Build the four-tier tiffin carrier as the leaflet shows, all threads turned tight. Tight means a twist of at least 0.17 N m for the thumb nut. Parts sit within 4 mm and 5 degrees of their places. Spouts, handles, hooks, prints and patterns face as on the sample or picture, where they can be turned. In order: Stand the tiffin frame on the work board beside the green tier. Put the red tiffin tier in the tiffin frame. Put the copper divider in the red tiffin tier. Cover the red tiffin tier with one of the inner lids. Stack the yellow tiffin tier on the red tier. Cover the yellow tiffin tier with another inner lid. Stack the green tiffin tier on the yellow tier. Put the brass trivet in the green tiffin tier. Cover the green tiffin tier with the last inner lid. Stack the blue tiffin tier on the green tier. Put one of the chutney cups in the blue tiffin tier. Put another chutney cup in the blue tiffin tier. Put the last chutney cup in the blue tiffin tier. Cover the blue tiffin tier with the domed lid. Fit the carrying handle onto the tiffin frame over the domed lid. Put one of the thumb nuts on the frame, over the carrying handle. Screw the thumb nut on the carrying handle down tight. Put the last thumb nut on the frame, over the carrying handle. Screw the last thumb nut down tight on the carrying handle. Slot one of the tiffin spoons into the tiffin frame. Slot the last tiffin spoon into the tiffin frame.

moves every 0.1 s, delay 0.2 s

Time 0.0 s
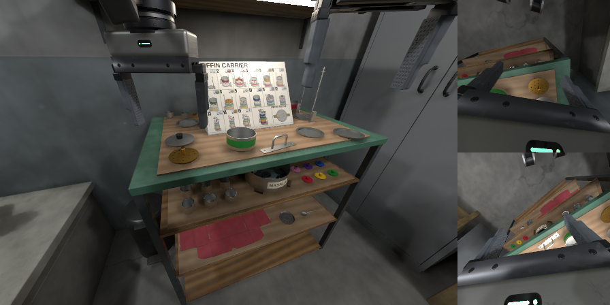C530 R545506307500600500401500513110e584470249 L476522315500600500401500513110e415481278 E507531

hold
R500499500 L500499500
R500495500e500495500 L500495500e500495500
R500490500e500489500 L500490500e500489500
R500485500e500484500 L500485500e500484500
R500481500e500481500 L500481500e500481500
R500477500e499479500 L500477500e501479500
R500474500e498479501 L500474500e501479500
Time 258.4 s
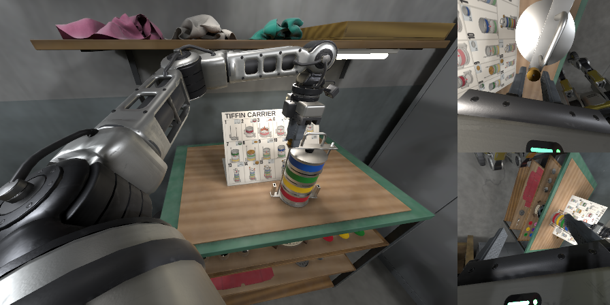C535 R577521209475585546434450556110e591526133 L550559347500600500518500402029e478513342 E549535

L500500500500449500500
L500500500500466500500e499495499
L500500500500486500500
L500500499500496500500
hold
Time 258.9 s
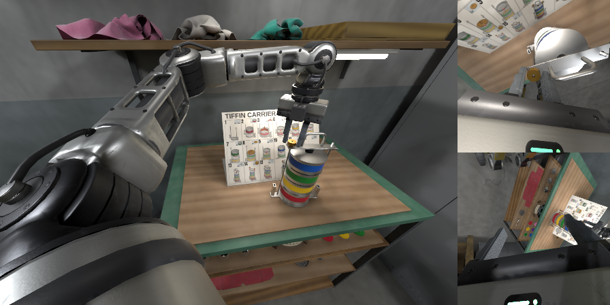C535 R577522209475585546434450556110e591526133 L550559347500600500585500447029e478511342 E549535

hold
hold
L500500501500523500491
L500500501500546500500
L500500500500554500500
L500500500500555500500
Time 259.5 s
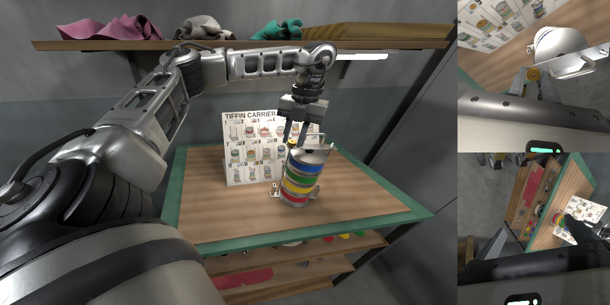C535 R577522209475585546434450556110e591526133 L550560347500600500577500436027e478511342 E549535

L500500500500555500500e499501500
L500500500500554499500
L500500500500554499500
L500500500500554500500
L500500500500555500500
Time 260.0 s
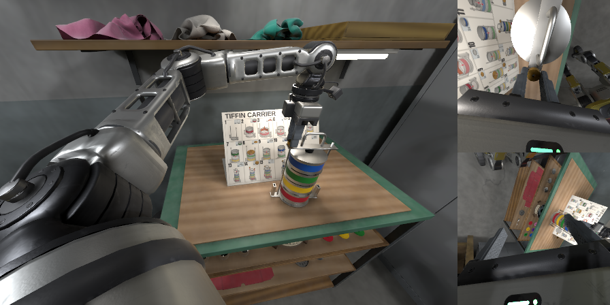C535 R577522209474585546434450556110e591526133 L550559347500600500485500401023e478513342 E549535

L500500500500551500500
L500500500500533500500
L500500500500511500510
L500500500500482500506e500495499
L500500500500457500500
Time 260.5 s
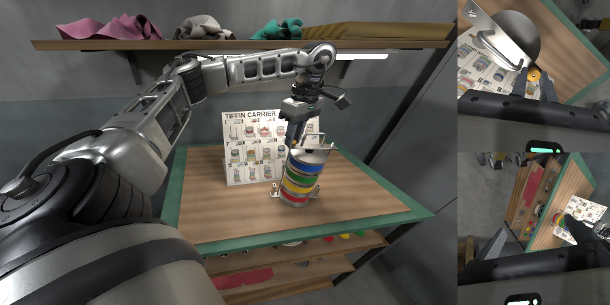C535 R577522209475585546434450556110e591526133 L550559347500600500413500451023e478516343 E549535

L500499500500447500500
L500500500500446500500
L500500500500446500500
L500500500500446500500
L500500500500445500500e500495499
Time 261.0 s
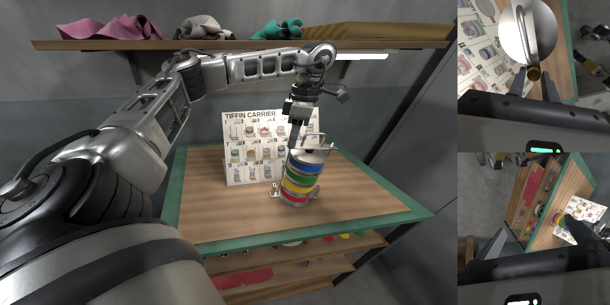C535 R577522209475585546434450556110e591526133 L550559347500600500467500406029e478514342 E549535

L500500500500445500500
L500500500500446500500
L500500500500449500500
L500500500500466500500e500494498
L500500500500489500491
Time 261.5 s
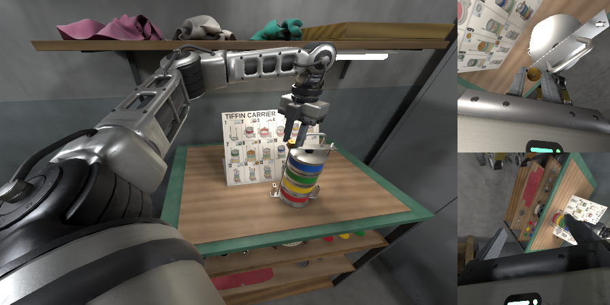C535 R577522209475585546434450556110e591526133 L550560347500600500565500424029e478512342 E549535

L501500500500519500500
L500500500500543500500
L500500500500553500500
L500500500500555500500
L500500500500555500500
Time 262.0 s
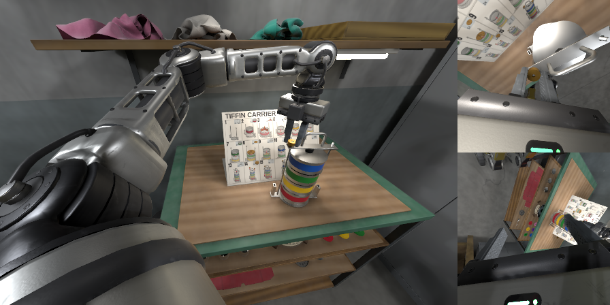C535 R577521209475585546434450556110e591526133 L550559347500600500563500422024e478512342 E549535

L500500500500554500500
L500500500500554500500e500500500
L500500500500554500500
L500500500500555500500
L500500500500551500500
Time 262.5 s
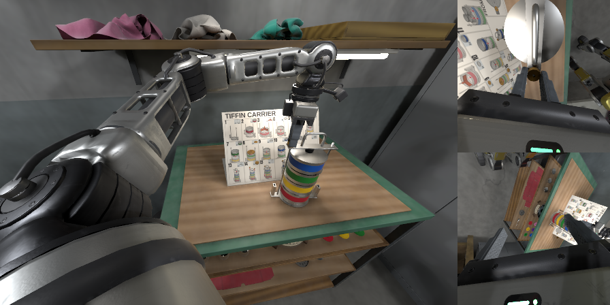C535 R577521209475585546434450556110e591526133 L550559347500600500465500406024e478514342 E549535

L500500500500533500500
L500500500500511500510
L500500500500482500505
L500500500500457500500
L500500500500447500500e499495499
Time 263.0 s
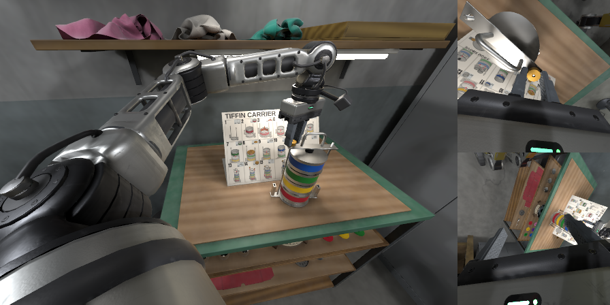C535 R577522209475585546434450556110e591526133 L550559347500600500412500452034e478515343 E549535

L500500500500446500500
L500500500500446500500
L500500500500446500500
L500500500500445500500e500493498
L500500500500445500500
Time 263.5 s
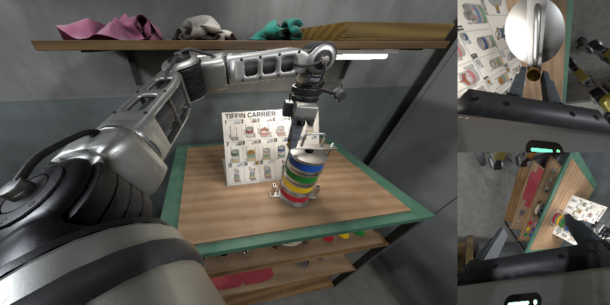C535 R577522209475585546434450556110e591526133 L550560347500600500487500401029e478514342 E549535

L500500500500446500500
L500500500500449500500
L500500500500467500500
L500500500500486500500
hold
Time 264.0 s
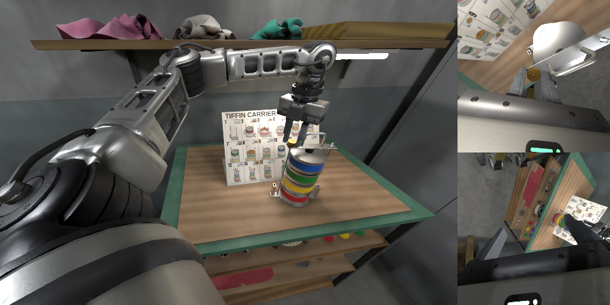C535 R577521209475585546434450556110e591526133 L549559347500600500578500437029e478511342 E549535

L500500500500499500500
hold
hold
L500500500500521500491
L500500500500542500500
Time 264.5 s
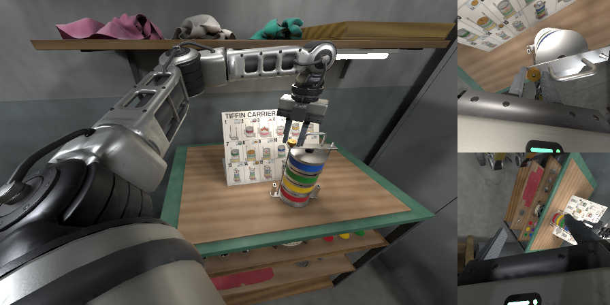C535 R577521209475585546434450556110e591526133 L550559347500600500585500448029e478511342 E549535

L500500500500549500500
L500500500500550500500
L500500500500550500500e500500500
L500500500500546500500
L500500500500531500500
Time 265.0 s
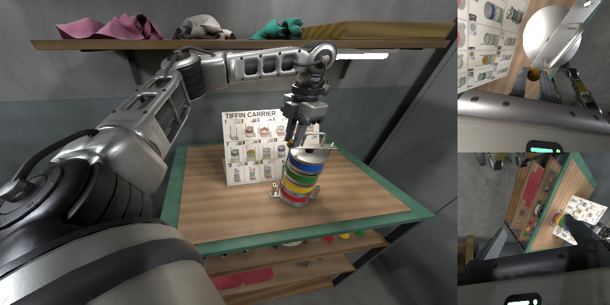C535 R577521209475585546434450556110e591526133 L550559347500600500523500403024e478513342 E549535

L500500500500510500510
L500500500500483500505
L500500500500461500500
L501500500500452500500
L501500500500451500500
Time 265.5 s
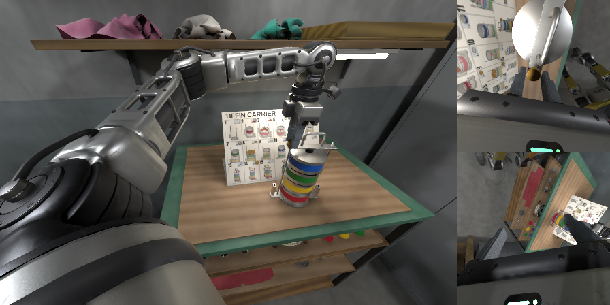C535 R577521209475585546434450556110e591526133 L549559347500600500507500400029e478513342 E549535

L500500500500451500500
L499500500500453500500e499494499
L499500500500469500500
L500500500500487500500
L501501500500496500500
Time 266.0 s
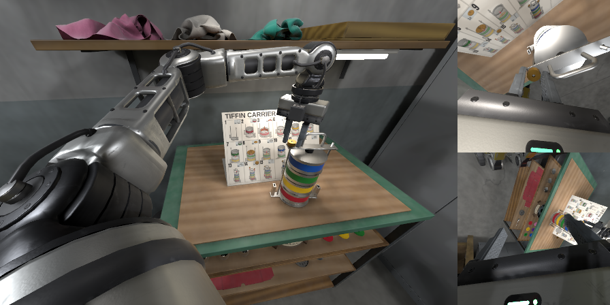C535 R577522209475585546434450556110e591527133 L549560347500600500582500442029e478512342 E549535

hold
L500500500
hold
L500500500500500500471
hold
L500500500
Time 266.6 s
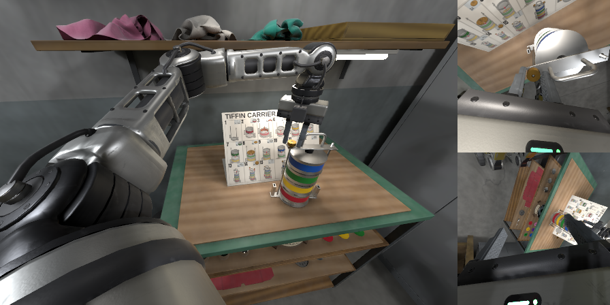C535 R577522209474585546434450556110e591527133 L550560347500600500585500448029e478511342 E549535

hold
L500500500500501500500
L500504500500507500500
L500507500500513500500
L500508500500519500500
L500508500500523500500
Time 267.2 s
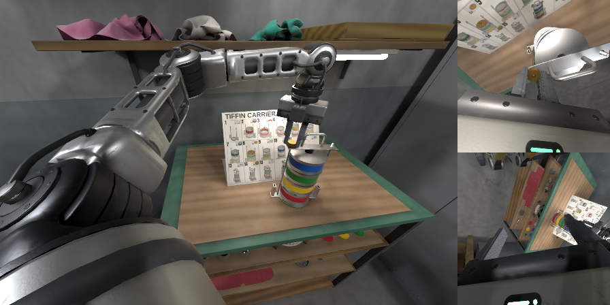C535 R577522209475585546434450556110e591527133 L550560347500600500581500442023e478512342 E549535

L500508500500525501500
L500508500500525501500
L500508500500525501500
L500508500500525501500
L500508500500525501500
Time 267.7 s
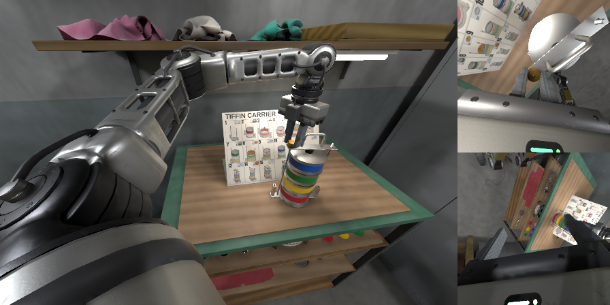C535 R577522209475585546434450556110e591527133 L550560347501600500549500413023e478513342 E549535

L500508500500523501500
L500508500500514501500
L500508500500505501500
hold
hold
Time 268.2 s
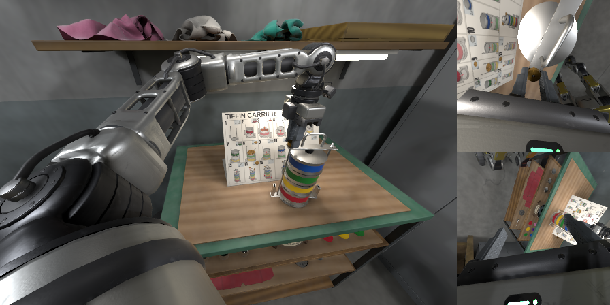C535 R577522209475585546434450556110e591527133 L550560347501600500516500401023e478514343 E549535

L500508500500505501500
L500508500500509501500
L500508500500510501500
L500508500500510501500e499501500
L500508500500510501500e499500500
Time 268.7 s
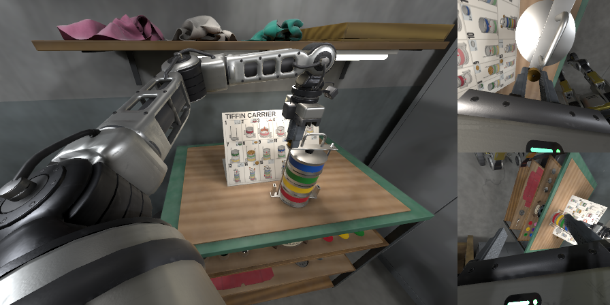C535 R577522209475585546434450556110e591527133 L550560347501600500507500400023e478514343 E549535

L500508500500510501500e500501500
L500508501500511501500
L500508500500510501500
L500508500500506501500
L500508501500503501500
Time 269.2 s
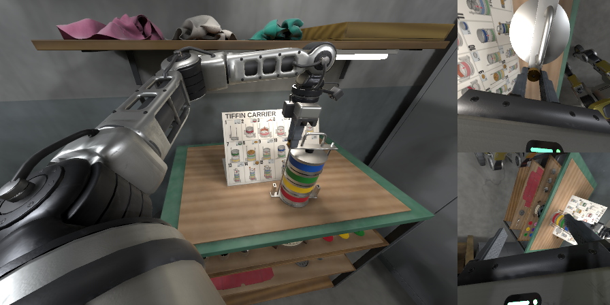C535 R577522209475585546434450556110e591526134 L550560347501600500489500401023e478513343 E549535

hold
hold
L500508500500505501500
L500508500500509501500
L500508500500511501500
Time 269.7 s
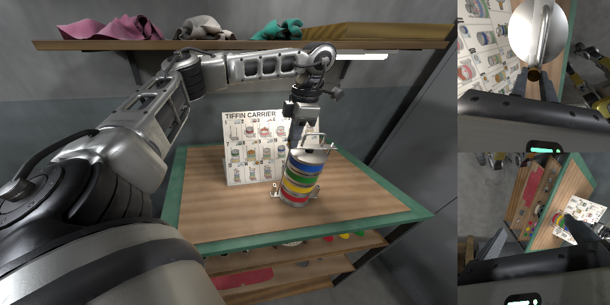C535 R577522209475585546434450556110e591526134 L550560347501600500485500401023e478514343 E549535

L500508501500510501500
hold
hold
L500508500500506501500
L500508500500510501500
